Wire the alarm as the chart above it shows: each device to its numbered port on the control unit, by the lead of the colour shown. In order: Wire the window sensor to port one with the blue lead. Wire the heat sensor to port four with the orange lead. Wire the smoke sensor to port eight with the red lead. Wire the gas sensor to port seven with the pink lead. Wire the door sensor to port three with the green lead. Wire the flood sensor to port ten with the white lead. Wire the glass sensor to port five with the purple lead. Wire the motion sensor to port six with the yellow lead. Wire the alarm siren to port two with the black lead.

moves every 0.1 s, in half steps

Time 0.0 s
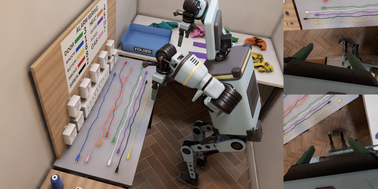C544 R576683558499600500548500588110e621666608 L538697458501600500548499588110e601667422

hold
B501502502
B505507507
B511513514
B516520521
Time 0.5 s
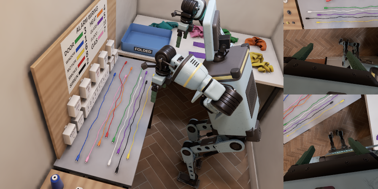C544 R571683554499600500546501589110e616666606 L536697453500600500545500589110e600667419

B519525527
B522530532
B524533535
B525534536
B526534536
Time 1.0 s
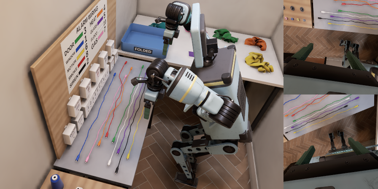C544 R548683532499600500534500594110e588666590 L526697427501600501534499594110e595667403

B525533535
B523530533
B519526528
B516521523
B512516517
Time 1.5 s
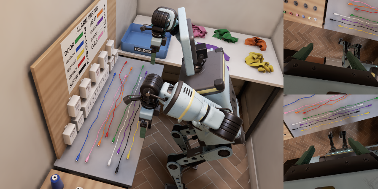C544 R532683512499600500524500597110e563666572 L521697406501600501524499597110e592667387

B507509510
hold
hold
hold
hold
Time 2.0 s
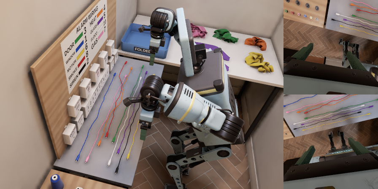C544 R530683510499600500522501597110e560666570 L521697403500600500522499598110e592667385

hold
hold
hold
R496508509501502503500 L502512505501500503494
R490520520500506504493 L503530508500500504478
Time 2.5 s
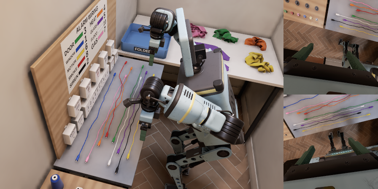C544 R529685511498600500524500597107e559666571 L521699403499600501522499598102e592667384

R480536537501510509500 L504554512501500509500
R473552554504514512494 L507576520504500512475
R469562565505516515500 L509592525503500514500e532544465
R465566568506518516494 L508600527502500516476e532544470
R464568572506518516500 L508600527504500517500e528544475
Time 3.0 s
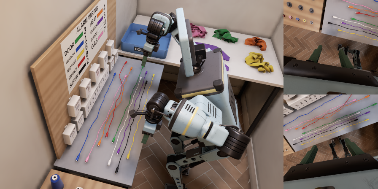C544 R522699525487599505536500593091e558671588 L523720409488599502522500598055e599678376

R464570572508518516493 L504600528504498517480
R464568572508518516500 L487596527504492517500
R464568572508518516494e510522554 L464592524503486519494
R464568572508518516500 L440576519501478518500
R466568572509518515494 L422558515501470518500
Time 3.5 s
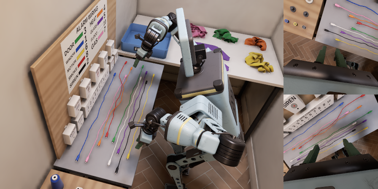C544 R512720547472594517553500585072e560678604 L514747416470595502508500600030e596683372

R466568572509520515500 L413540512502466516500
R466568572511520515494 L408530507500466515500
R468568573511518515500 L404526506498464514500
R468566573512518514493 L405524504496464514500
R467566575512518514500e502526522 L405524504496464514500e404478545
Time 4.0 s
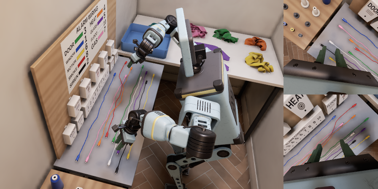C544 R503737565465588531566500575059e561687615 L492755418460591491478500598030e570681376

R466568572512518514494 L407524505496466514500e405476556
R468566573514518512500 L407524505495466513500e404480564
R468566571514518512494 L407524505494466515500e403492566
R468566573514518512500 L407526505494466515500e406518554
R468568573514518512494 L407526505493464512500e406544543
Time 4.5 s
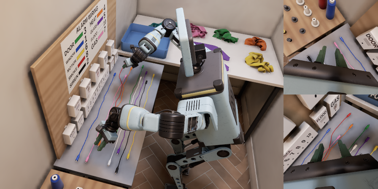C544 R494758588462578550579500561041e560695619 L465764420455584470445500583030e544678393

R466568571513518510500 L412528505491464511500e411558541
R463566569513518510495 L418534505491464511500e416564545
R461560562515518511500 L430544506492468510500e427566546
R463552552514516508500 L446548506492472510500e439564542
R472538536508510506500 L464540504493478506500e456552534
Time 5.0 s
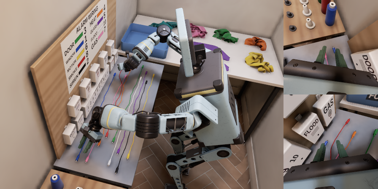C544 R484775605466567566588500547036e554706618 L446775421461578451422500563030e523695405

R483522521505506504500 L480524502496486505500e473532523
R494510510 L493512501e489514511
R499502502502500501497 L499504502500498500500e497506503
L500500500
hold
hold
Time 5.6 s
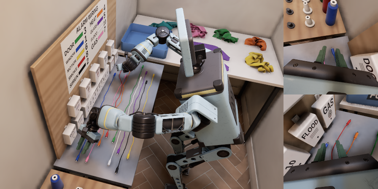C544 R482777607466565567589500545033e552709617 L444777421462577448419500559030e519700408

hold
R494508500
R487518501
R478532500500498500500
R471540501
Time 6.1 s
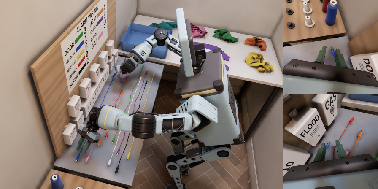C544 R479782607465566567589500546033e551711615 L444777421462577448419500559030e519700408

R470544500500498500500
R470544500
R477542503
R484538506
R490528509
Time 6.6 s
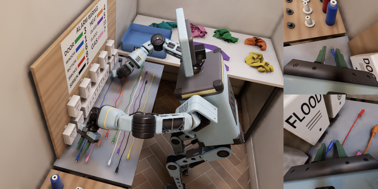C544 R472793608465566567589500546033e546720610 L444777421462577448419500559030e519700408

R492520508
R498512504
R500506500
hold
hold
R500506500498498499467
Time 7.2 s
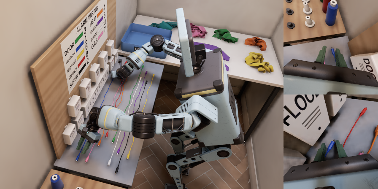C544 R472795609465565567588500547033e546721610 L444777421462577448419500559030e519700408

hold
hold
hold
hold
hold
L496508505
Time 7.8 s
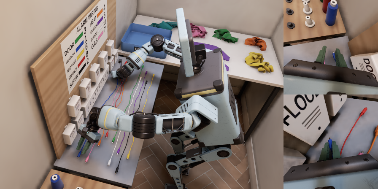C544 R472795609464565567588500547011e546721610 L444777421462577448419500559030e519700408

L492518508e492518503
L488532512e486538503
L485544515e480546511
L482548517e480546516
L483548519e481542520
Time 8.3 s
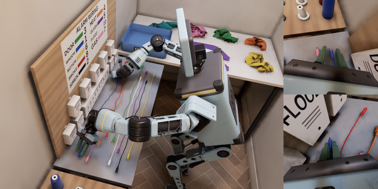C544 R472795609464565567588500547011e546721610 L441786425462577448419500559030e515709410

L488544514499498502500e485532520
L492540510e488524519
L494532504e493516512
L497524501
L499512502
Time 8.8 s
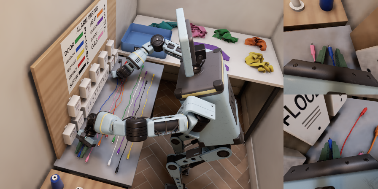C544 R472795609464565567588500547011e546721610 L439796427462576447419500558030e512716415

L500506500
hold
L500508500501500498470
hold
hold
hold
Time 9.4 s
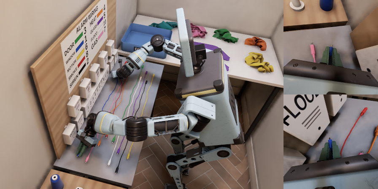C544 R472795609464565567588500547011e546721610 L439796427462576447419500558012e512716415

hold
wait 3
R505494498 L504498500
R511482494 L510486502
R520462484 L521464502502504501500
R527450470499496502500 L528450505502508501500
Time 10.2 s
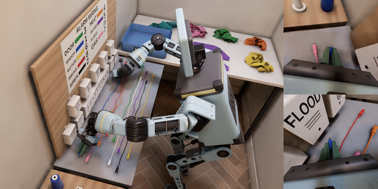C544 R474791607464566566588500548011e547718612 L441792427462576448420500559011e514712412

R534450445497488507500 L530454506501518503500
R536460424494482508500 L527466509503528503500
R533464414494478510500 L524472510505532504500
R529466408494476510500 L523474512505532504500
R518472404492476510500e492480482 L524476514505532504500
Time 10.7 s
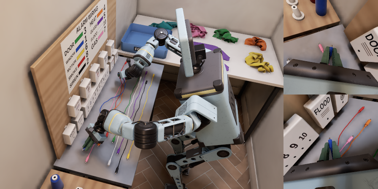C544 R483779586447565555578510562011e550710613 L449782430448576462437495577011e523705399

R505478398489476511500e485486472 L523478518506532502500
R492484395489476511500e480490464 L518480525507532503500
R481490395490476509500e476498458 L515482528507532503500
R475490392490476509500 L512484533506534502500
R475492394488476508500 L511486537506534502500
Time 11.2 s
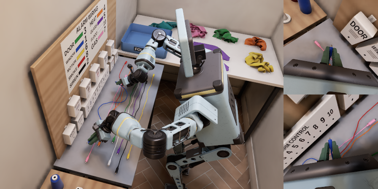C544 R481775560432564537562522575011e544708603 L454777436437576483461489591011e531705388

R475494394488476508500 L509488541506532502500
R476492397489476506500 L507488542508532501500
R476492395489474506500 L500490541508532501500
R475494394486476507500 L493494538506532500500
R472494395487476505500e484510450 L484498534506534500500
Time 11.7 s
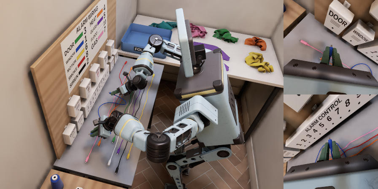C544 R473772528422561511540536584011e538712590 L455774448435575510494482598011e534705385

R466496399487476505500 L478500532507534499500
R455502414487476505500 L476502527507530499500
R448512431488480504500 L476502522504526500500
R457508456492486503500 L482500517504518502500
R473506476495490502500 L490500509502510501500
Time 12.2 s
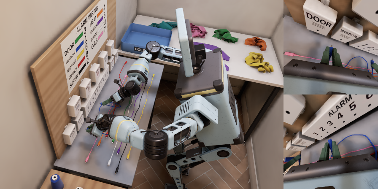C544 R462773507420559491523545586011e535717579 L449774455440574530519477595011e532704388

R486502492 L495500502
hold
R500500500 L500500500
hold
L499500502
R494504493 L498504510
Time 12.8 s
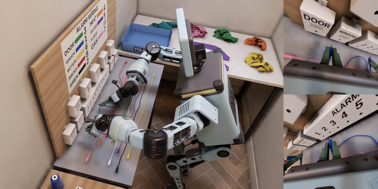C544 R460774505419558487520547586011e535718579 L448774456441574532521476595011e532704388

R486510481 L493510521501502498500
R478516469 L487516531
R471518464 L483520541
R470520462 L481520542
R471518466 L480516537
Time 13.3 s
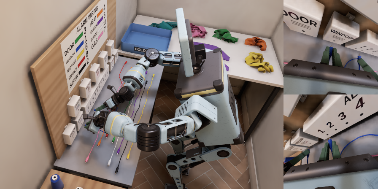C544 R453778497420558487520547586011e534723568 L445778465442575533522476595011e525704396

R473510482 L479510524
R476504495 L479504513
R478500502 L480500507
R479500504 L481500505
R481500505 L479500504
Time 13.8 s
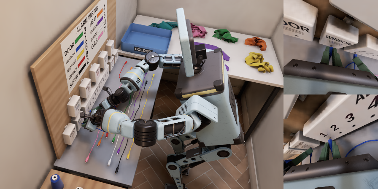C544 R447779495420558487520547586011e534726562 L440779468442575532522476595011e521704402

R481502505 L476500505
R481500505499500502500 L481500505501500503500
R483498504 L482502506
hold
hold
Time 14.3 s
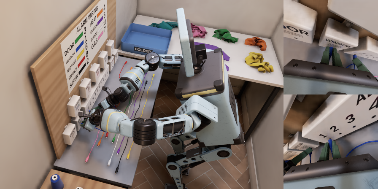C544 R446780496420559487521547586011e534727562 L438779468442575532521476595011e520705404

R479498504 L480500507
R474496506 L473500508
R474496506 L471500507
R474498506
hold
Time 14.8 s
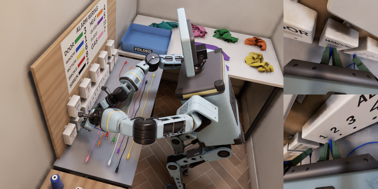C544 R445780496421560487521546586011e534727561 L438779468443576532521476595011e520705405

hold
R476498505
R474498505
hold
hold
R488498504 L487500505
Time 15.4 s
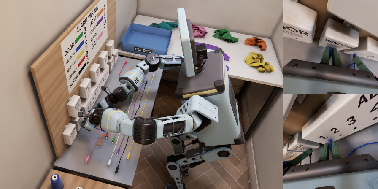C544 R445780496421560487521546586011e534727561 L438779468443576532521476595011e520705405

R500498500 L499500502
R503498499 L502498501
R502498501
hold
hold
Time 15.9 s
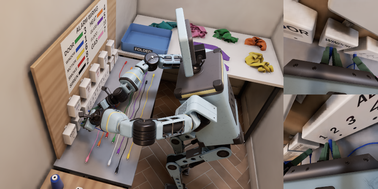C544 R445780496420558487520547586011e534727562 L438779468442575532521476595011e520704403

R502498501500500500512 L502498501500500500512
hold
L502498501
hold
hold
hold
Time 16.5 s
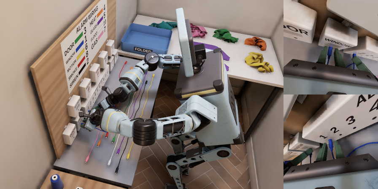C544 R445780496420558487520547586023e534727562 L438779469442575532521476595023e521704403

hold
R510492502 L508494497
R524484504 L516486492
R546472510503504499500 L528474484499496502500e522496468
R562462517503510497500 L537468479497488501497
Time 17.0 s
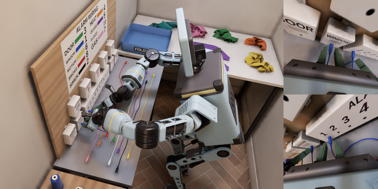C544 R453775497420558489522546586023e534723566 L443775466440574530519476595023e523703399

R574458531506522496500e505446526 L533476479497478501500
R576466551509530495500 L523488481496470500500
R560482579509532493500 L517492481496468500500
R540496601508534490500 L516490483496468500497
R530504612508534490500 L518492482494466500500
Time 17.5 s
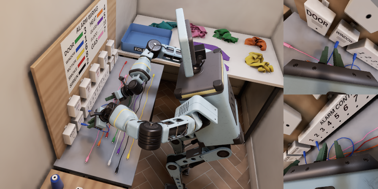C544 R469769517424563515547539579023e535712576 L449771460434575509491481598017e526701396

R527506613508532492497 L518492482494466500500
R529506614508532490497 L518494482496466498500
R529508614506532490497 L518494482496466498497
R530506612506534490500 L518498483494468498500
R530506610506534490500 L517502485494468498500
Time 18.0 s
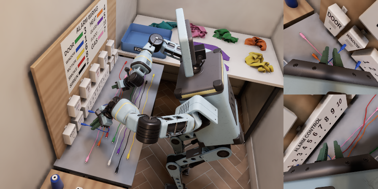C544 R476770544436567538570530565020e539710591 L454770456436576487464485592014e524698401

R530506610505532489500 L515506485494466498500
R528506609504532491500e522494552 L515508485497466497497
R531504608502532490500e524492551 L514512486497468497500e482512523
R532504606502532490500 L512518488495468496500e479526519
R532506606503532488500 L511522489495468496500e476538521
